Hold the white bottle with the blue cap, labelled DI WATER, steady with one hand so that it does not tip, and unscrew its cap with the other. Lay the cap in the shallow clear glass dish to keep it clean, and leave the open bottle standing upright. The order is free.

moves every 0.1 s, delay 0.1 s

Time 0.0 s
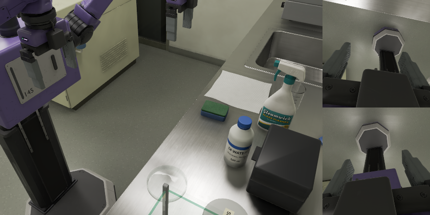C541 R439599387500600500450500414094e381575334 L517599448500600500450500414094e471567514

hold
R502500499500506500500 L501503497499500498500
R506500498500516500495 L502508492497499496500
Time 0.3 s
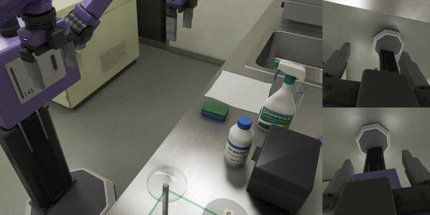C541 R439599387500600500449500414094e381575334 L517599447501600500450500414094e471567514

R513500497500530500500 L505516485495499492500
R519501496500543500500 L507523478493498489500
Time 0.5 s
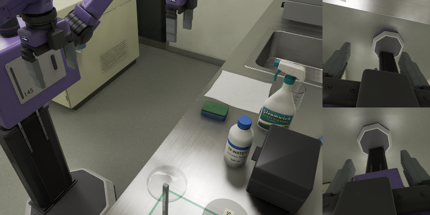C541 R439599387500600500443500418089e381575334 L517600446502600498450500413094e471567515

R523501494500553500500 L509529472492497485500
R526502493500560500495 L510532468491497483500
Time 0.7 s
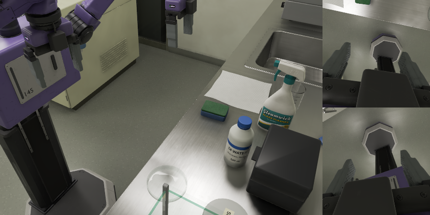C541 R442599386500600500426500433089e383575335 L518604443508600495451500413094e472568516

R527503492500564500500 L510534466490497482500e509513506
R528504493500566500500 L510534466490497482500e510513503
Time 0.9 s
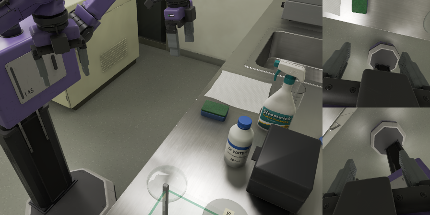C541 R446599385500600500408500460084e385575336 L520609438517598491453500412094e473570517

R528504493500566500500 L511534466490497482500
R529505493499566500495e521509505 L511534466490497482500
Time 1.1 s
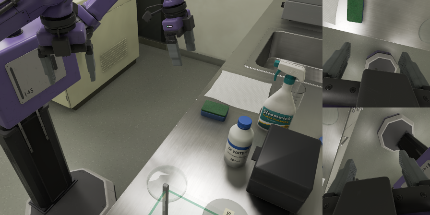C541 R450600384500600500400500494084e387575337 L522614433526596487455500411094e474572517

R529505493499566500500 L512534466490498482500
R528507492499567500500 L511534466491498482500
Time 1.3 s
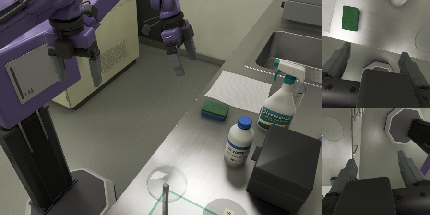C541 R455601383499600500404499528079e391576338 L523619428535592483456500410094e476573517

R528507492500567499500 L512534467491498482500
R528508492500567499495 L512534467491497482500e509505482
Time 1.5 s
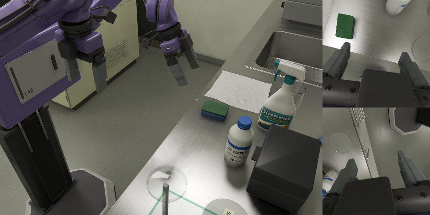C541 R459602382499600500420499559079e394578339 L525625423544587480457500410094e477574515

R528508493500567499500 L512534468491497482500
R528509493499566500500 L512534468492498482500
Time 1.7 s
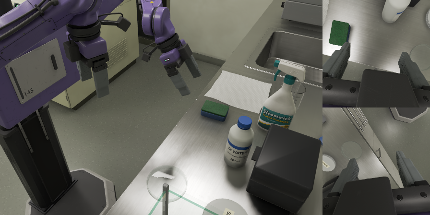C541 R463603380499600500445499584074e397579339 L527630418552582477459500409094e478574512

R528510493499566500500 L513534469492498483500
R528511493499566500495 L514534470492498483500
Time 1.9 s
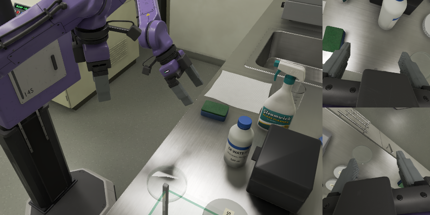C541 R468604379499600500477500597074e400581341 L529635413560576474460500408094e480575509

R528512493500567499500e522517508 L514534470493498484500e512511464
R528512493500567499500e522519508 L515535471493498485500
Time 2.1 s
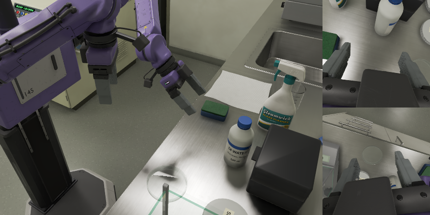C541 R473606378499600500521500598069e405584343 L532641408568568472462500408094e482576501

R529513492499567499500 L516535471494498486500
R529514492499567500495e519513512 L518535473494498486500
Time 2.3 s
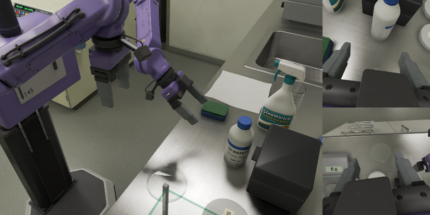C541 R476607377500600500546500589069e406585343 L534645404572563471463500407094e483577498

R527514493499563500500e517510513 L518533476495498488500
R524513494500557500500 L518530480496499490500
